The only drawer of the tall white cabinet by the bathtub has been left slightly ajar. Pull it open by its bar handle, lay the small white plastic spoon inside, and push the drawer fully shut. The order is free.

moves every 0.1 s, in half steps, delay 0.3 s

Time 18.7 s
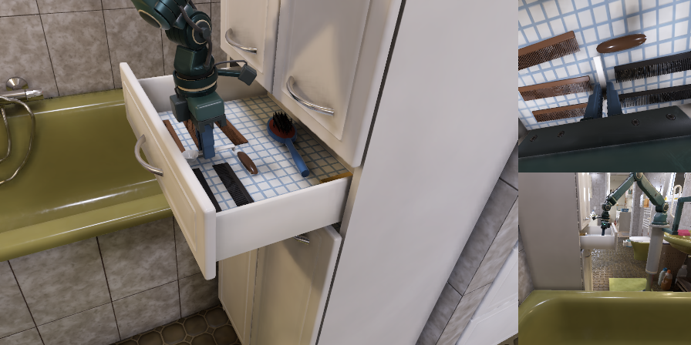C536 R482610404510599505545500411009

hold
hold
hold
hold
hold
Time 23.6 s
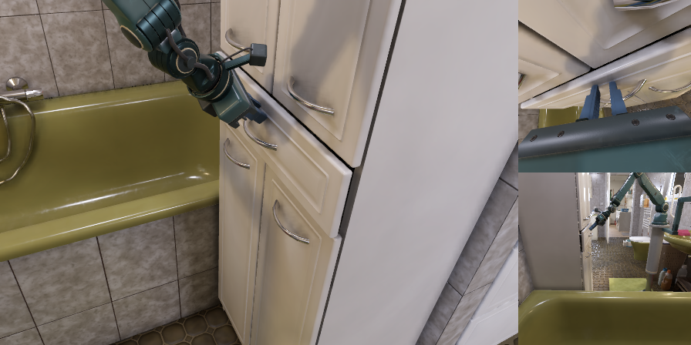C536 R506593416554565554543535416018

R505500502
R505500502
R506500504
R506500504
hold
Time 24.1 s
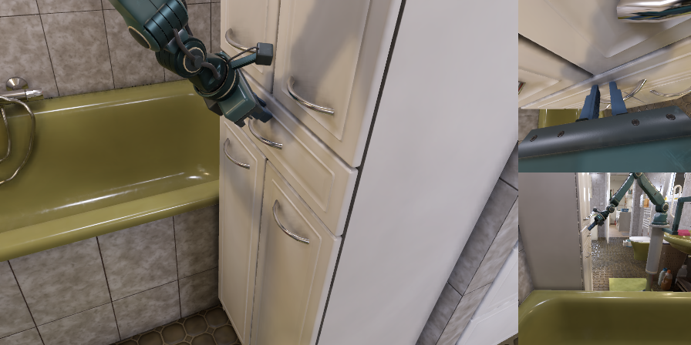C536 R507593416554564554543535416018

R508500503
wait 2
R497498499
R485496492502502499519
R461494483
R443488474500500500540
R435480469500500500540
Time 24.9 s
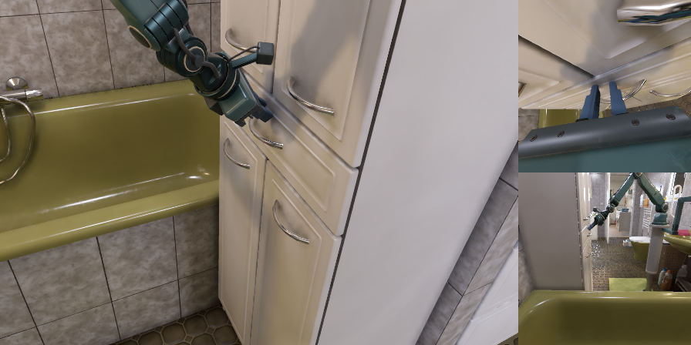C536 R506592416554564554542535416018

R433474465500500500540
R436470468500500500530
R445470473500500500521
R459476479
R472482487
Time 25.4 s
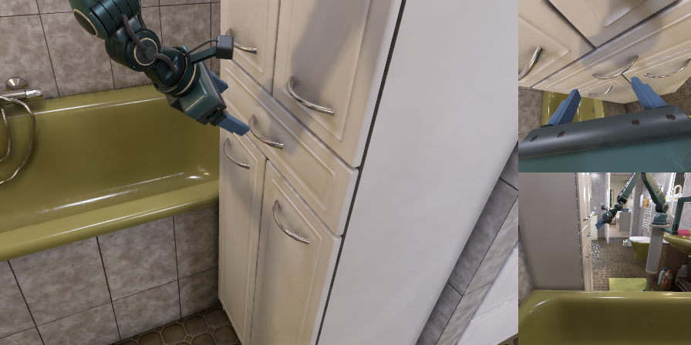C536 R490587408554564554542535416098

R486490493
hold
hold
hold
hold
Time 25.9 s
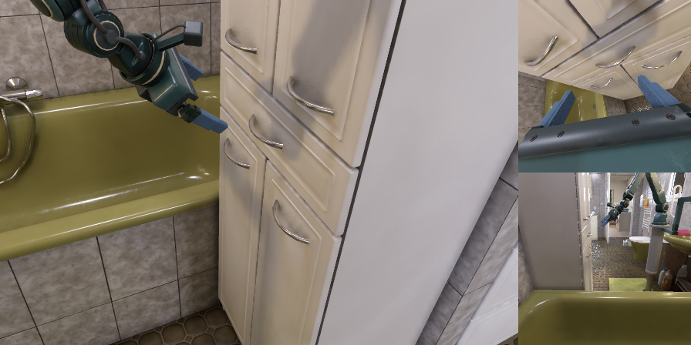C536 R484583404555564554542535416110

hold
hold
hold
hold
hold
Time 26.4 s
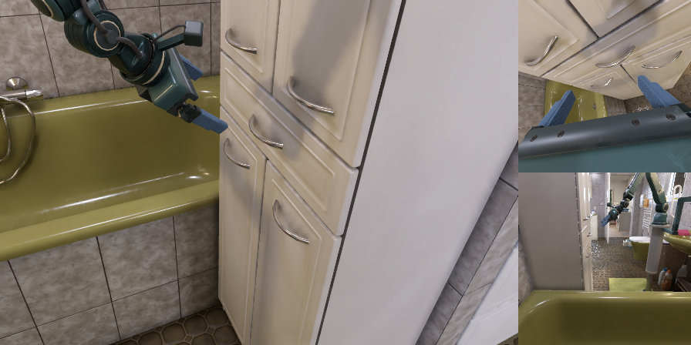C536 R484583405554564554542535416110

hold
hold
hold
hold
hold
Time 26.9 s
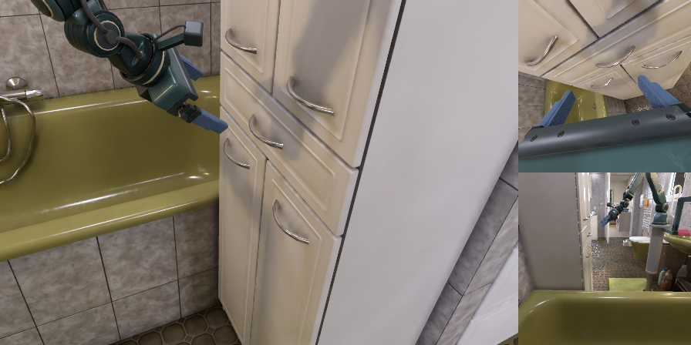C536 R484583405554564554542535416110

done
